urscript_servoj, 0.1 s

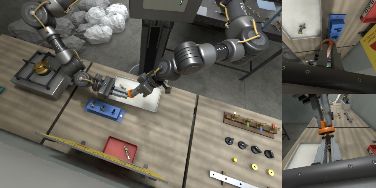R joints 71 53 -110 96 12 31 -126, 548 -164 972, 23 96 -18, 96 -19 21, 10. L joints 84 6 -86 83 -57 -2 50, 549 -121 1006, 8 -59 -81, 89 -32 32, 10. Torso joints 775. Base. Camera 822 -107 1562, -43 3 -90, -5 100 5
servoj([1.2421, 0.9175, -1.9151, 1.6692, 0.2141, 0.5426, -2.1994]) # right
rq_move(231) # right
servoj([1.4744, 0.0990, -1.4932, 1.4548, -0.9964, -0.0328, 0.8723]) # left
rq_move(233) # left
set_torso([0.775])
set_base([0.000, 0.000, 0.0000])

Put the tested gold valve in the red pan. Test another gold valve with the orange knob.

servoj([1.2412, 0.9202, -1.9146, 1.6747, 0.2164, 0.5335, -2.2015]) # right
rq_move(254) # right
servoj([1.4643, 0.0984, -1.4736, 1.4502, -1.0165, -0.0356, 0.9513]) # left
rq_move(255) # left
set_base([0.000, 0.000, -0.0002])
